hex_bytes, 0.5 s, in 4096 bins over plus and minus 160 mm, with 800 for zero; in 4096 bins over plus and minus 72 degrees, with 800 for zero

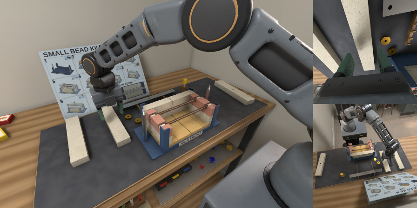R -175 328 423, 1 100 -1, 85 0 53, 61. Base. Camera 410, -1 57 82, 100 1 0

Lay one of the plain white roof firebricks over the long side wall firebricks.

8047EE87E7FD80780D5AD800800800
